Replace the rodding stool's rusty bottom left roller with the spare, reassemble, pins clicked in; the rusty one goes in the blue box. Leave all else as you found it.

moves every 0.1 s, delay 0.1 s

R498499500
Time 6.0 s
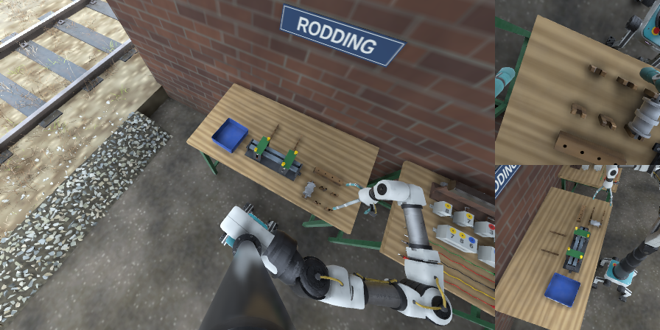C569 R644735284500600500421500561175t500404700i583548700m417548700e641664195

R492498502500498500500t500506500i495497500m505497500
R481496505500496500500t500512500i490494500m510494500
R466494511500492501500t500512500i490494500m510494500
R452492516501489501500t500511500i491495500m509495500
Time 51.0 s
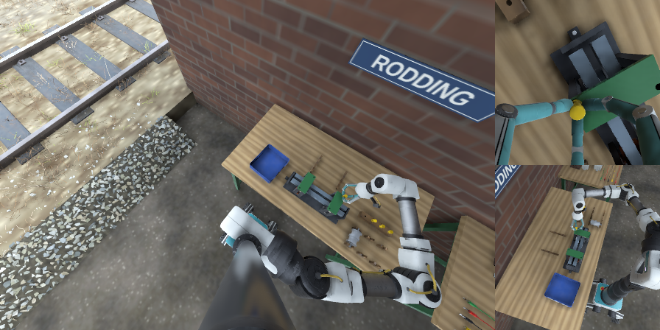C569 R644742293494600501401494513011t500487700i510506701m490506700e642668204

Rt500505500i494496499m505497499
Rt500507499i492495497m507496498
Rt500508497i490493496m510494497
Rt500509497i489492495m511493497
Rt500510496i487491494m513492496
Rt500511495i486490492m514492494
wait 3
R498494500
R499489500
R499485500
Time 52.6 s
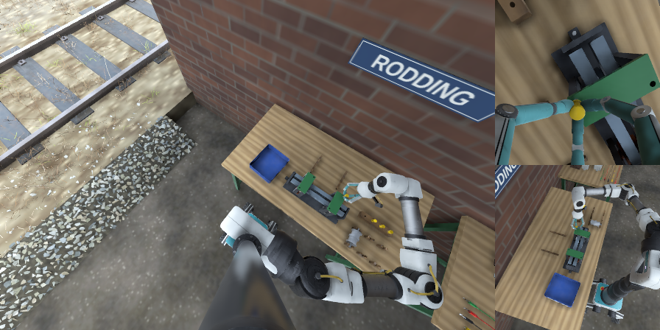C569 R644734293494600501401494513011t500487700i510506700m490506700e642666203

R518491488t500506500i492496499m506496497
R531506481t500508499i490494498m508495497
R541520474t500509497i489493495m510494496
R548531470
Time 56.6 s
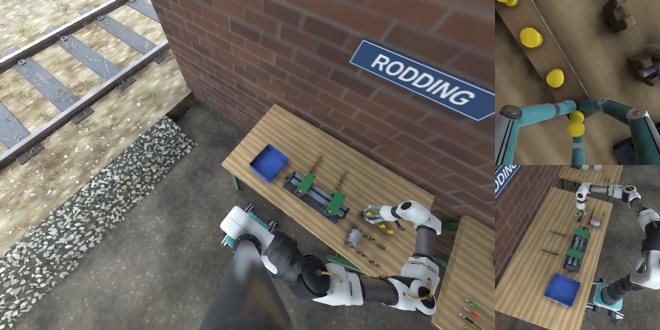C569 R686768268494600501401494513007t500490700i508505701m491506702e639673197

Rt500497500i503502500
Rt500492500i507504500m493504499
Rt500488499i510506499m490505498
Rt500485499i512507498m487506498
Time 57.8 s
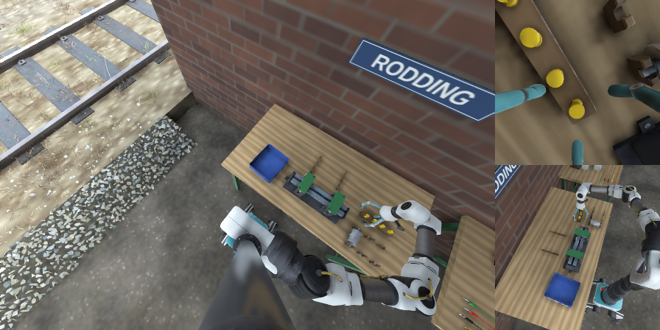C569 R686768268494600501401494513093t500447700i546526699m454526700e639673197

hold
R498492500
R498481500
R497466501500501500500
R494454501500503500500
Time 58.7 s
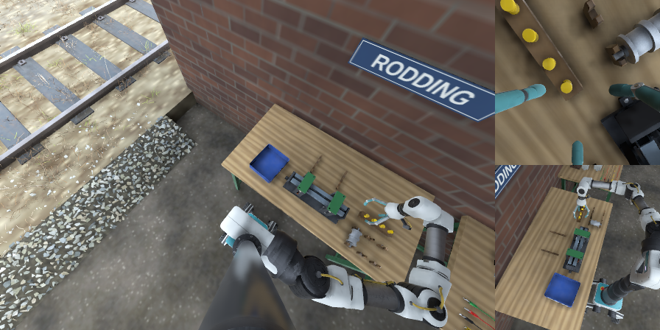C569 R677749271495600501403495524093t500447700i546526699m454526700e639666191

R437472519499515499500
R436474520499515499500
R435475520499516499500
R435476521499516499500
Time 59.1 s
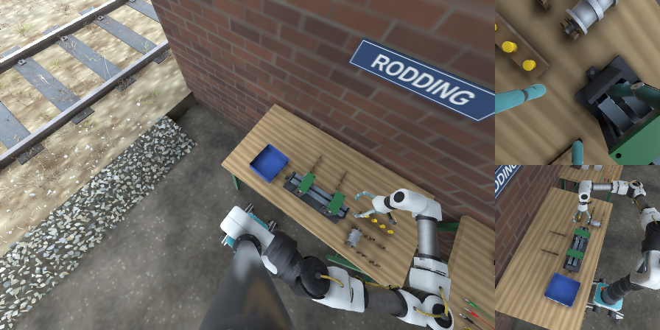C569 R657741278498600501409498540093t500447700i546526699m454526700e640664190

R435477521500516499500
R437478521500515499500
R444481518500513499500
R454485514499511500500
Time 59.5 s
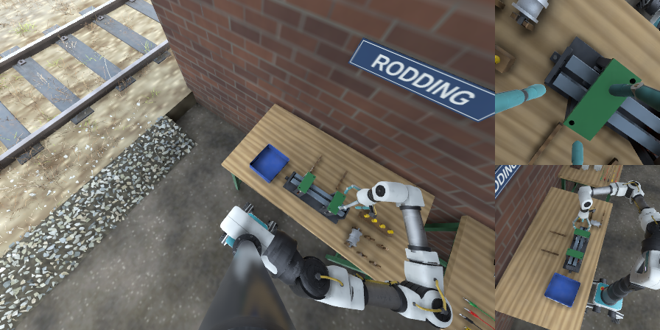C569 R637734285500600501417499556093t500447700i546526699m454526700e641664196

R469490509499508500500
R482494505
hold
R497498500
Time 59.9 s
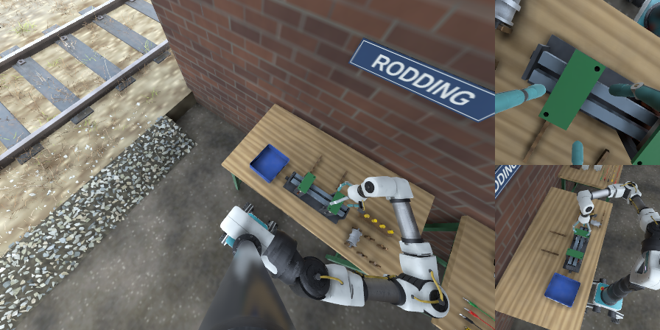C569 R629731287500600500421500561093t500447700i546526699m454527700e642665199

hold
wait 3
R499500499
hold
hold
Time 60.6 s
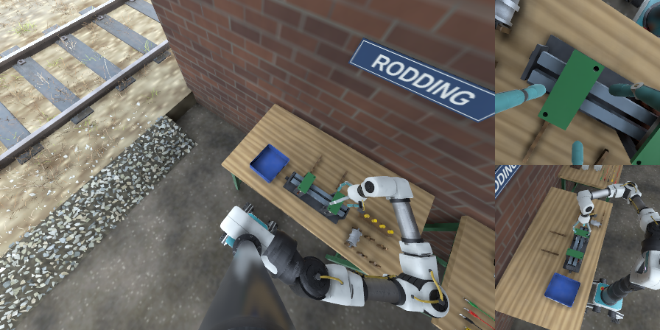C569 R629731287500600500421500561093t500447700i546526699m454527700e642665199

hold
R499512499e499501496
R499526499e499503494
R499534499e498508496
R498533499e498509496
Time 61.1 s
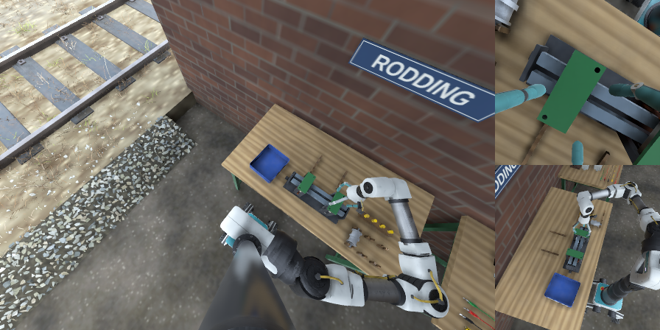C569 R630737286500600500421500561093t500447700i546526699m454527700e642666199

R498525500
R498517500
hold
hold
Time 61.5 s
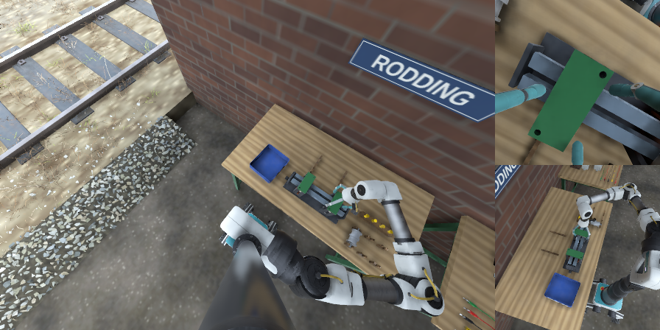C569 R629745286500600500421500561093t500447700i546526699m454527700e641668199

hold
hold
Rt500513500i489494500m511494500
Rt500522500i481489500m519489500
hold
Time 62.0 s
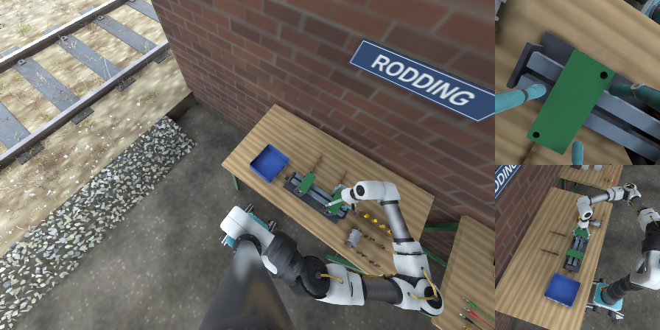C569 R630746286500600500421500561074t500456700i537522700m463522700e641668199

Rt500522499i488493500m512493500
Rt500528497i486487499m513487499
Rt500531494i483482497m516481496
Rt500534492i481474495m519474494
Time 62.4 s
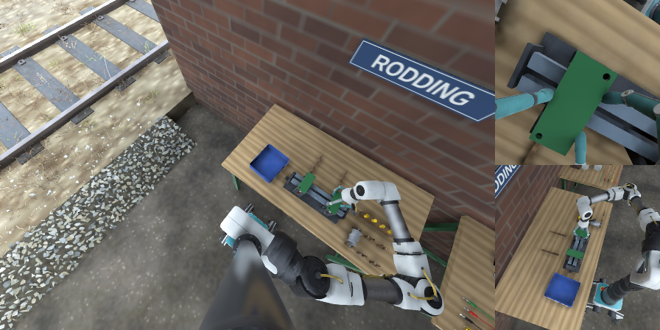C569 R630746286500600500421500561063t500460701i528523701m471523701e641668199

Ri481468492m519468492
Ri484464491m517464491
Rt500534492i486465491m516464490
hold
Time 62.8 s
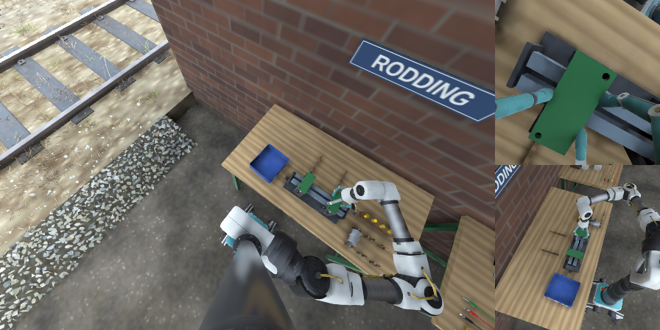C569 R629746287500600500421500561058t500457701i525519701m474519701e641668199

hold
hold
hold
R499494500501498500500
R499488500501495500500
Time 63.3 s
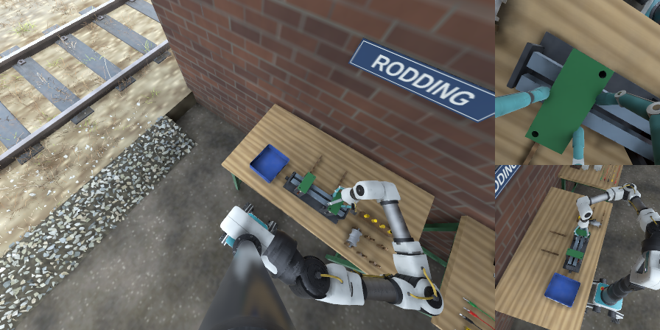C569 R630746286500600500421500561058t500454701i526516700m474516700e641668199

R502483504500490500500
R506480510500485500500
R513483519500480500500
R519489525500478500500
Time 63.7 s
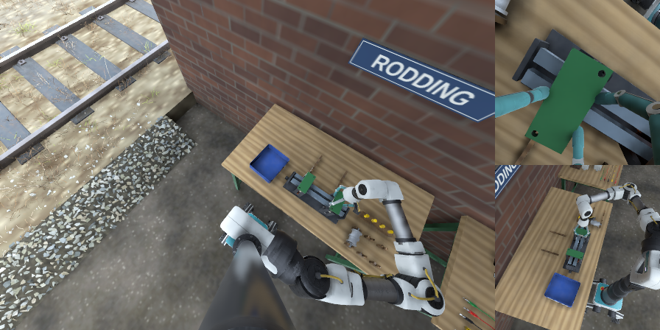C569 R631741288500600500414500551058t500453701i526515700m475515700e641667201

R523494529500477500500
R524496531500477499500
R525497531500477499500
R525498531500476499500
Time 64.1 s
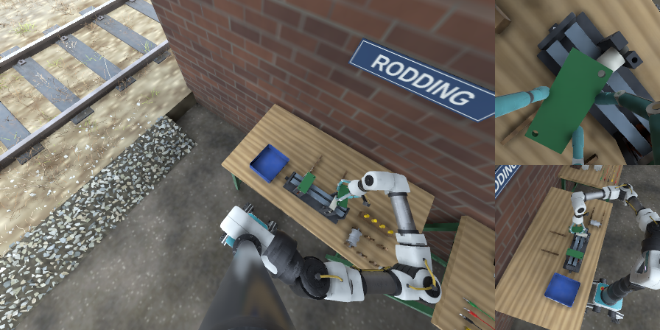C569 R640740299499600500403499523058t500453701i526515700m475515700e642668210

R525499531500476499500
R524501531501476499500
R523505530501476499500
R522511528501477499500
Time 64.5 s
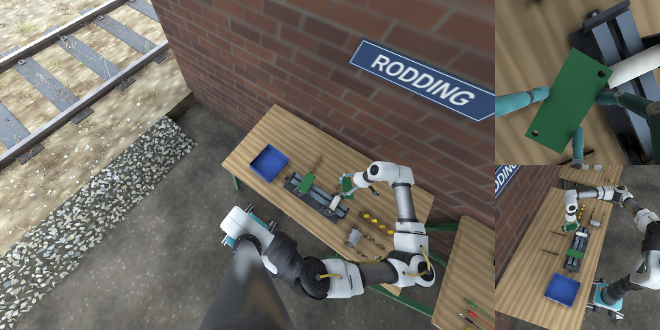C569 R647741308499600500400499499058t500453701i526515700m475515700e642669220

R522515527501477499500
R521518526501477499500
R520519526501476499500
R520520525500476499500
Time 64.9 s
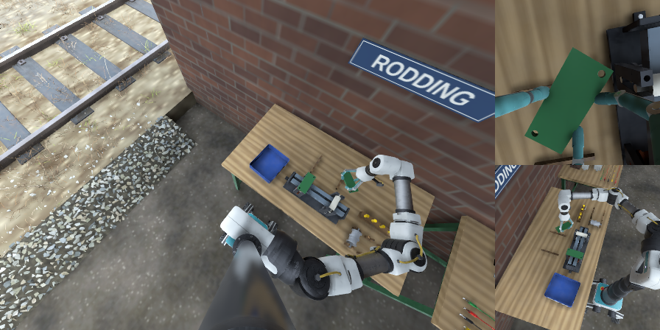C569 R655747317499600500404499473058t500453701i526515700m475515700e640671230

R520521525500476499500
R520521525500476498500
R519521525501476498500
R519521525501477499500
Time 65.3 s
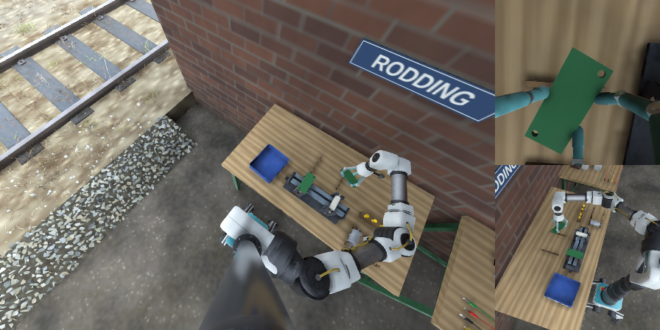C569 R663755325499600499415499447058t500453701i526515700m475515700e636673242

R519520524501477499500
R518519523501478499500
R515515519501482499500
R511510514501486499500
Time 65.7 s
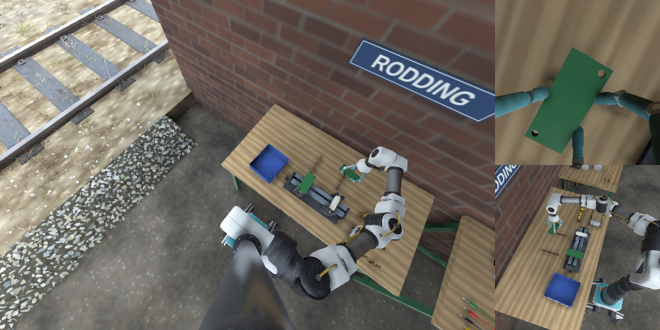C569 R669763333499600500432499427058t500453701i526515700m475515700e630675255

R505505508
hold
R499498500
hold
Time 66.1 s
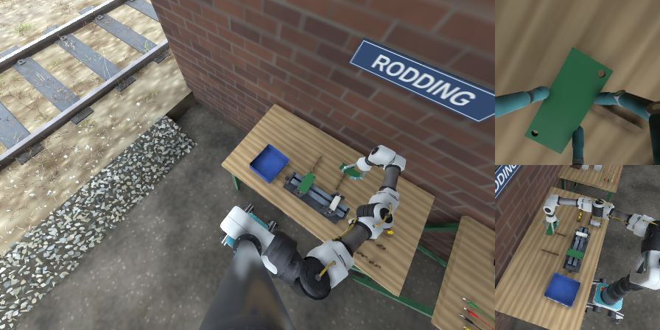C569 R672766336499600500439500421058t500453701i526515700m475515700e628676260

R498496499500500499500
hold
R497502499
R496511498501500498500
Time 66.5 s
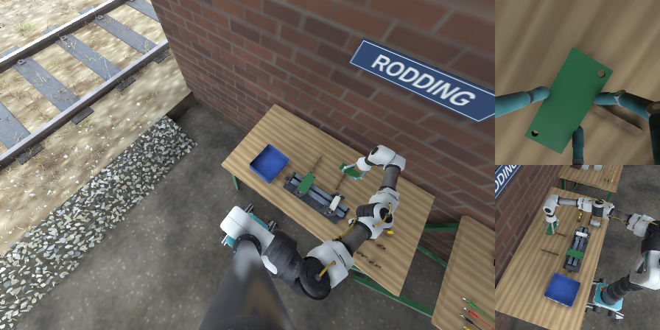C569 R672766336500600500439500421058t500453701i526515700m475515700e628676260

R496519497
R497521497
R498517498
R498511499
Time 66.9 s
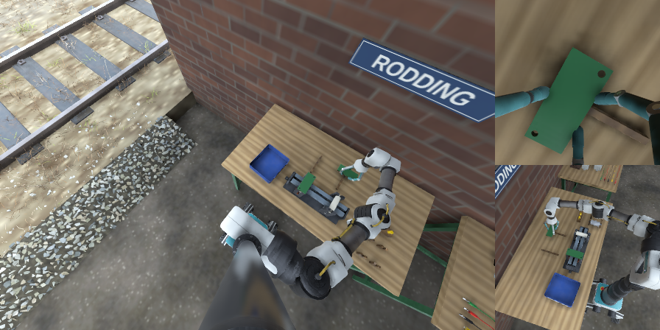C569 R672773336501600500439501421058t500453701i526515700m475515700e627679260

R497506499
hold
hold
hold
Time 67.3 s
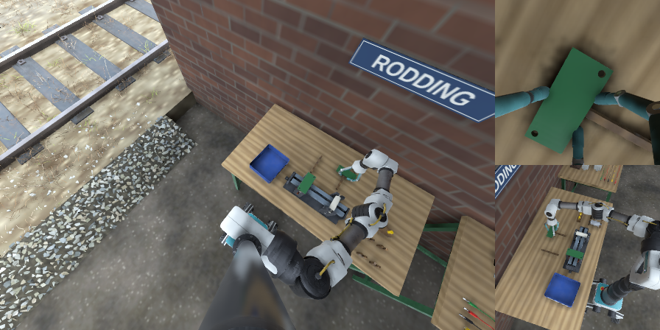C569 R672775336501600501439501421058t500453701i526515700m475515700e626680260

R498499500t500531495i501500499m498500500
Rt500510499i501500500m499500500
R498498499t500499500i500499500m500499500
Rt500494500i500495500m500495500
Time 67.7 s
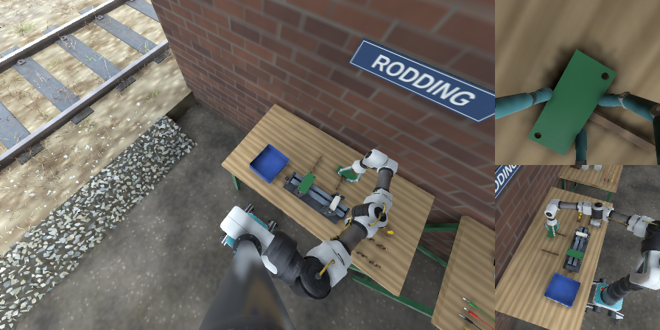C569 R672775336501600501439501421062t500456701i527521700m474521700e626680260

Rt500495500i501496500m499496500
Rt500497500i502498500m498498500
Rt500495500i507502500m493502500
Rt500490499i518508499m482508499
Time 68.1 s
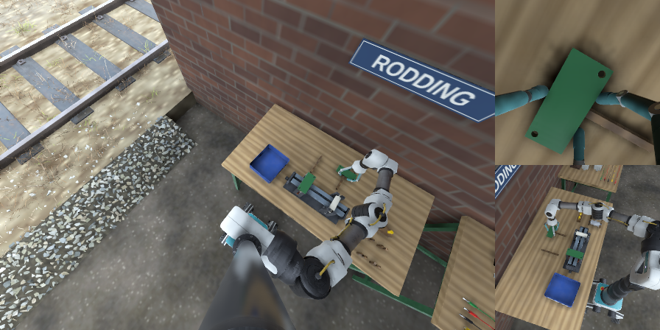C569 R672775336501600501439501421066t500449701i529518700m471518700e626680260

Rt500487499i523511499m477511499
Rt500492499i515508499m485508499
Rt500498499i505503499m495503499
Rt500503499i499500500m501500500
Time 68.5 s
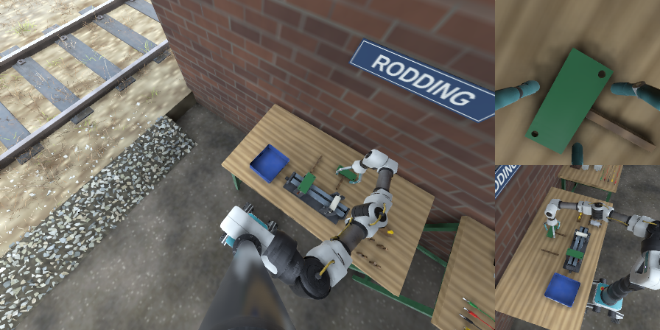C569 R672775336501600501439501421100t500440699i548527699m452528699e626680260

Rt500504499
Rt500504500
Rt500504500
hold
R498496499t500502500
R498487499
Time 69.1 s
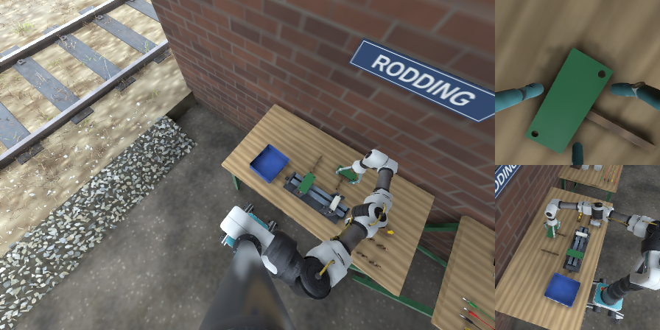C569 R672775336501600501439501421098t500444699i548527700m453528699e626680260

R497475499500501500500
R492466497500507500500
R485462495500514500500
R475463493500520500500
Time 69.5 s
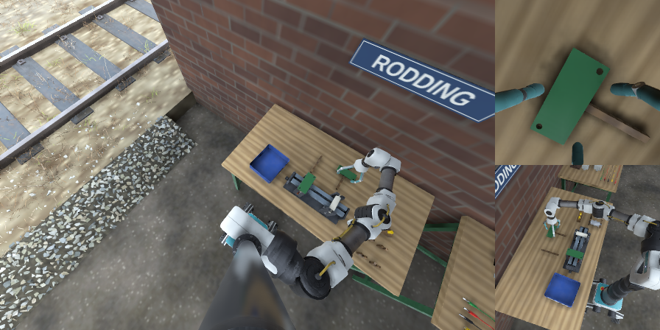C569 R671766336502600501434502425097t500445699i548527700m453528699e630677255

R466466492500523500500
R459469490500524501500
R457471489500524501500
R456472489500524501500
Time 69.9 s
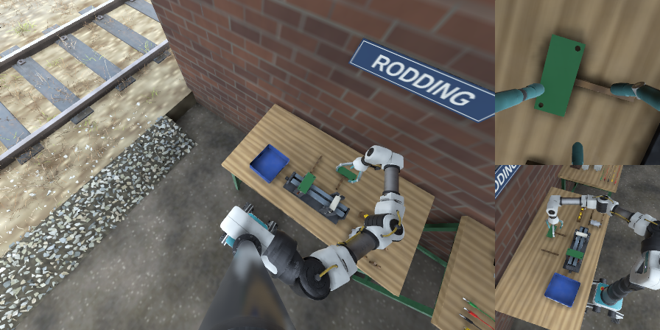C569 R661757333502600501418502442097t500445699i548527700m453528699e635673246

R455472489499524501500
R455472490499524501500
R455472490499524501500
R455474489500524501500
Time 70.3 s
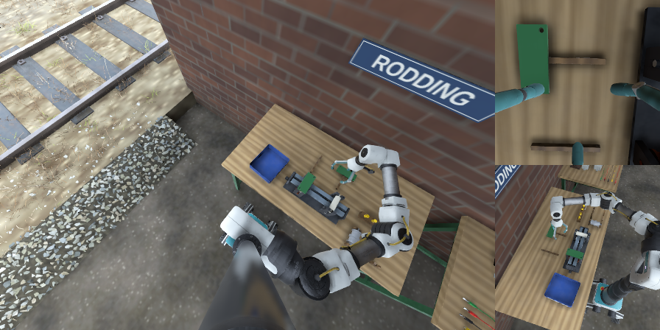C569 R646748330502600500406502467097t500445699i548527700m453528699e638671240

R454475489500524501500
R453478488500524501500
R453480488500524501500e503494493
R452483489500524501500e502496496
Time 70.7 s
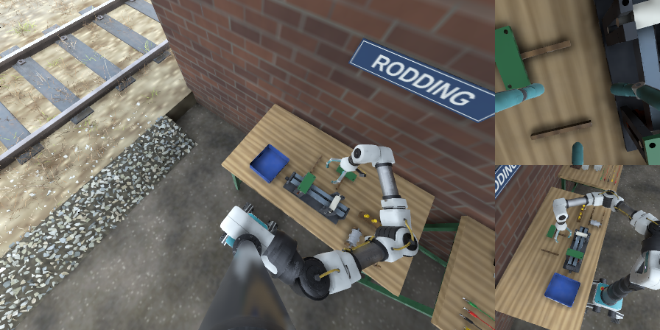C569 R632740327501600501400501494097t500445699i548527700m453528699e639670237

R451485489499524501500
R450487488499524501500
R449489488500524501500
R449490488500524501500
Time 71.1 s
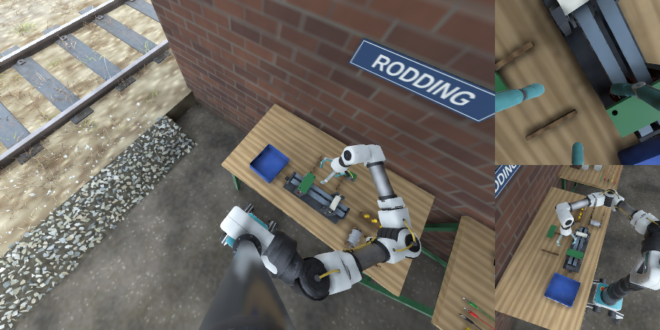C569 R614735322501600500403501525097t500445699i548527700m453528699e639669237

R449491488500524501500
R450491489500524501500
R453492489499522501500
R461493490499519501500
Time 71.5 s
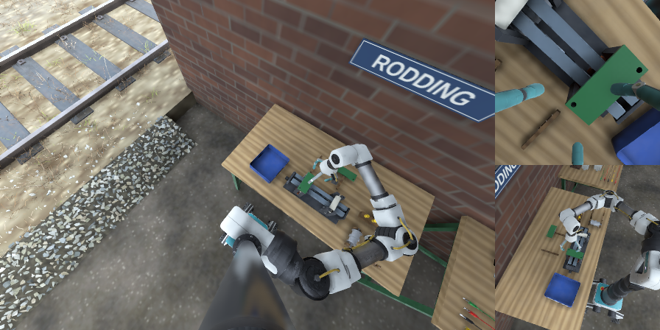C569 R598732319500600500413500550097t500445699i548527700m453528699e638670240

R469495493500514500500
R481496495500509500500
hold
hold
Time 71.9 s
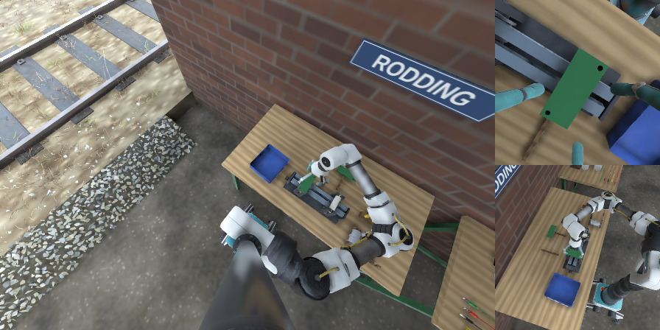C569 R590731317500600500420500561097t500445699i548527700m453528699e637671243

hold
hold
R498506500t500503500i496498500m504498500
R499514500t500512499i485492499m515491499
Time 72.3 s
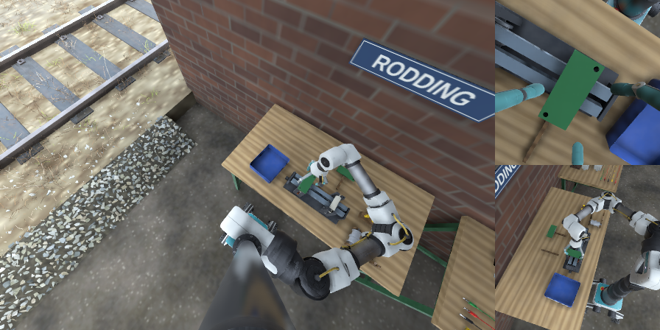C569 R590732317500600500421500561093t500446699i546526700m455527699e637671243

R499520500t500505500i495497500m505497500
R499521500t500498500i503502500m497502500
R499524499
R499526499
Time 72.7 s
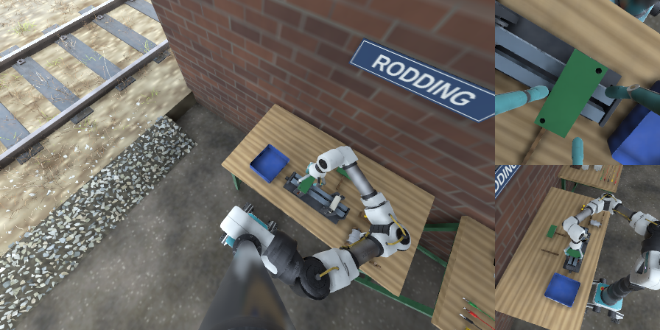C569 R590739317500600500421500561090t500448699i544526700m456526699e637675242

R499523499m498501500
R498516500
R498508500
hold
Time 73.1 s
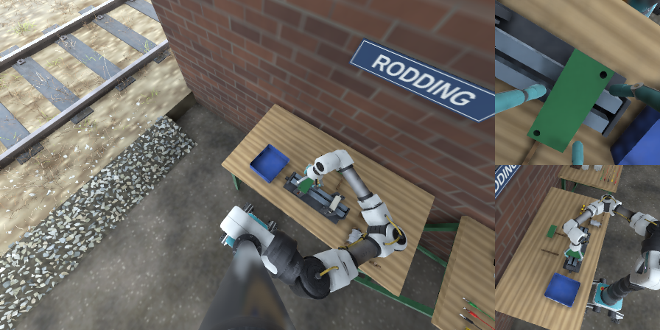C569 R590745316500600500421500561093t500447699i546527699m454527699e636678241

hold
hold
Rt500513500i489494500m511493500
Rt500522500i481489500m519489500
Rm517490500
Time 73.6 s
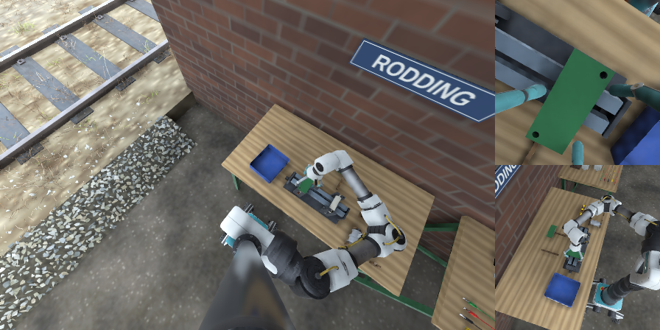C569 R590746316500600500421500561081t500453699i541524700m460523699e636678241

Rt500523499i488493500m511493500
Rt500526498i487487499m513487499
Rt500529496i484481497m517481497
Rt500533493i481473494m520474495
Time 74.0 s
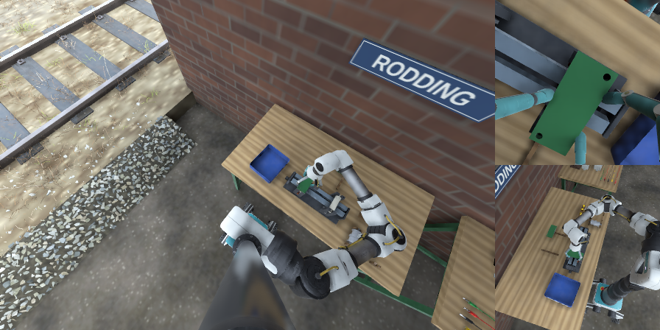C569 R590745317500600500421500561064t500460701i530524701m470523701e636678241

Rt500534492i481467491m520468491
Ri484464491m517464491
Rt500534493i485465491m515465491
hold
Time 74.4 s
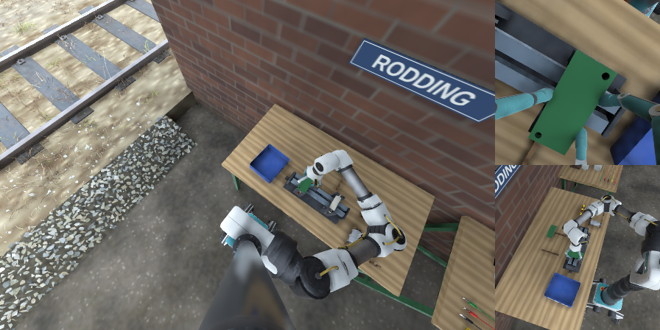C569 R590745317500600500421500561058t500456701i526518701m475518701e636678241

hold
R499494500500498500500
R500489500500495500500
R503484504500490501500
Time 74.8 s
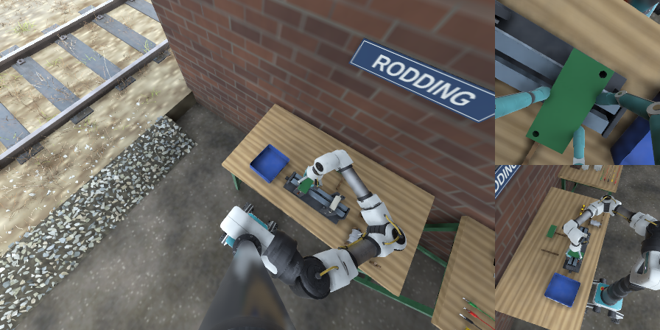C569 R590745316500600500420501559058t500453702i526515700m475516700e636677241

R506481509500485501500
R513485518500481500500
R519489525500478500500
R523494530501477499500
